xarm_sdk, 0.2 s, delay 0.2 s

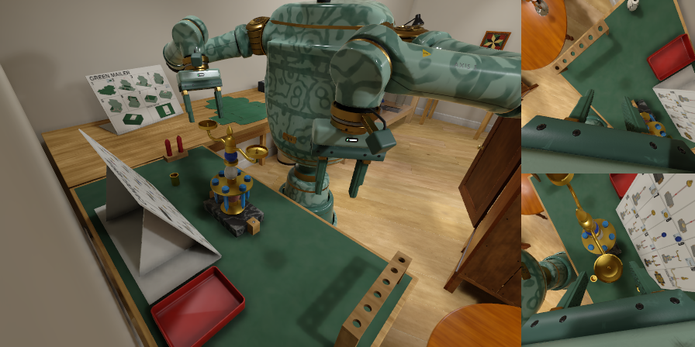R 393 -111 293, 9 34 -94, 97 -26 0, 74. L 402 319 282, 0 0 -100, 64 -77 0, 50. Base. Camera 756 485 546, -59 -60 -54, -73 69 3
right.set_servo_cartesian([393.3, -111.4, 292.8, -179.8, -20.3, 75.1])
right.set_gripper_position(571)
left.set_servo_cartesian([401.7, 318.6, 281.9, 180.0, 0.0, 39.8])
left.set_gripper_position(388)
base.move(0.0, 0.0, 0.0)

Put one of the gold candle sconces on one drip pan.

right.set_servo_cartesian([375.0, -145.1, 295.8, -179.9, -16.1, 77.4])
right.set_gripper_position(432)
left.set_servo_cartesian([401.5, 318.4, 282.0, 180.0, 0.0, 39.8])
base.move(0.2, -0.1, 0.0)
